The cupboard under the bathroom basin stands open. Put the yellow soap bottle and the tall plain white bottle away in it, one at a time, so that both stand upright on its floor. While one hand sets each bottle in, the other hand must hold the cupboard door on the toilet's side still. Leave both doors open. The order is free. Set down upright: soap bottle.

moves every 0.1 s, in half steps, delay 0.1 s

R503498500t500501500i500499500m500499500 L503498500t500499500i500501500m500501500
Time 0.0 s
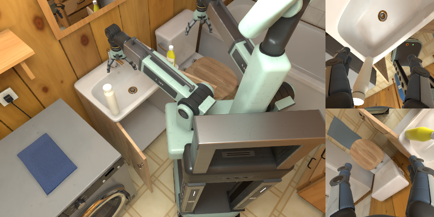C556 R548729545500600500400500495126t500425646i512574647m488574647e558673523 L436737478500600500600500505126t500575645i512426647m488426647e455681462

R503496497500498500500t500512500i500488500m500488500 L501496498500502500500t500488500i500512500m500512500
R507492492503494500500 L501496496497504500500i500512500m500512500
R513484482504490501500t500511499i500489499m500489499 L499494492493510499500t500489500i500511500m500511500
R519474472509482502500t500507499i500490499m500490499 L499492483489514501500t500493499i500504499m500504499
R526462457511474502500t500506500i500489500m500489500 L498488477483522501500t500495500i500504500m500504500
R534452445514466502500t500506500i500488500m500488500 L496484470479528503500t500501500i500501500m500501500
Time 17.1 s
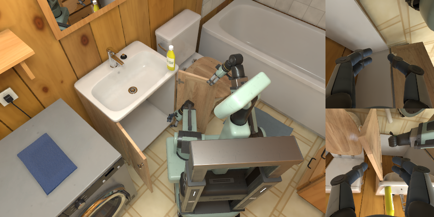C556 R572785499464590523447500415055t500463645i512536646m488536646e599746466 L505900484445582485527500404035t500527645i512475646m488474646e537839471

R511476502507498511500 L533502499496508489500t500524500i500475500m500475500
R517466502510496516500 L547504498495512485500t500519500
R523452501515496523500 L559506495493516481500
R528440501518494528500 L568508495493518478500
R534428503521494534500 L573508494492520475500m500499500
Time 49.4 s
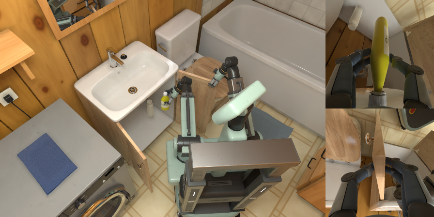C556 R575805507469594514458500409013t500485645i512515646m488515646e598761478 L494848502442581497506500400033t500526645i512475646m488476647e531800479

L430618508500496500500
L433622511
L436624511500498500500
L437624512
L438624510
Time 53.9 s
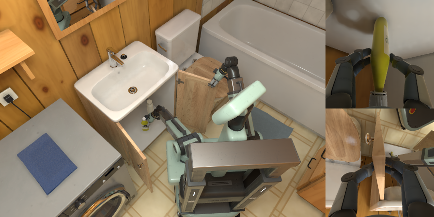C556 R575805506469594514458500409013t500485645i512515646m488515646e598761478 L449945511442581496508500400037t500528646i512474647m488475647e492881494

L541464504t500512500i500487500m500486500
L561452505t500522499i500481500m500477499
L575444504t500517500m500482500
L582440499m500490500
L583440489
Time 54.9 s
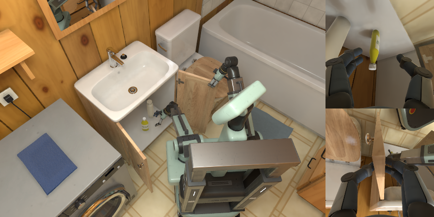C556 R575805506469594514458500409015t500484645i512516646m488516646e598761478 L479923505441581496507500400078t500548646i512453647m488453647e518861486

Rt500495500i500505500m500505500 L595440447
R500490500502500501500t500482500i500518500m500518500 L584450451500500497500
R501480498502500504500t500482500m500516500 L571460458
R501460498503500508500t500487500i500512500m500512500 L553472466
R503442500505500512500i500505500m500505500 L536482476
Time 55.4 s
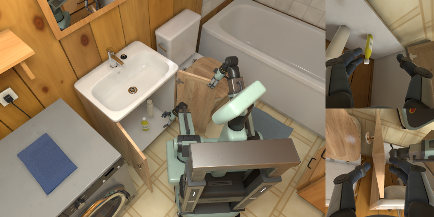C556 R575803506468594515458500409046t500468645i512531647m488531646e598760477 L494914497442581496507500400078t500548646i512453647m488453647e529853477

R503422500508500518500 L520490486
R503408500510500519500
R503406500511500520500 L503498497
R501414498510500519500
R501434498507500516500
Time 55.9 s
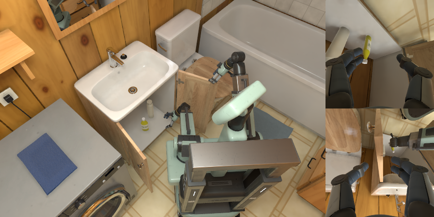C556 R575786506457588520458501409051t500465645i512534647m488534646e604749475 L498912494442582496507500400078t500548646i512453647m488453647e532851474

R500452500
R500472500502500507500
hold
hold
hold
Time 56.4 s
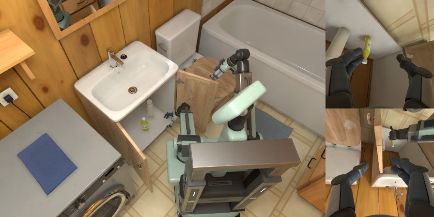C556 R575780506452585522458500409051t500465645i512534647m488534646e606745475 L498912494442582496507500400078t500548646i512453647m488453647e532851474

hold
hold
hold
R499500502
hold
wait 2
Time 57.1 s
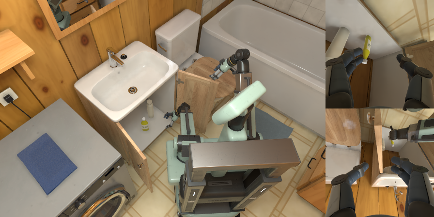C556 R575780506452585522458500409051t500465645i512534647m488534646e606745475 L498912494442582496507500400078t500548646i512453647m488453647e532851474

hold
hold
hold
hold
hold
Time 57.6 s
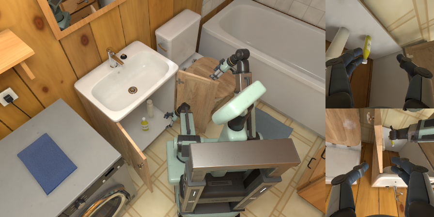C556 R575780507452585522458500409051t500465645i512534647m488534646e606745475 L498912494442582496507500400078t500548646i512453647m488453647e532851474

hold
hold
hold
hold
hold
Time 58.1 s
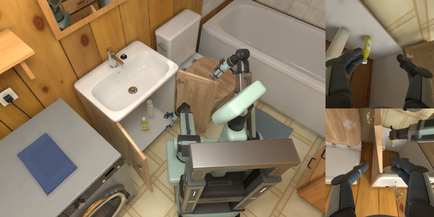C556 R575780507452585522458500409051t500465645i512534647m488534646e606745475 L498912494442582496507500400078t500548646i512453647m488453647e532851474

done
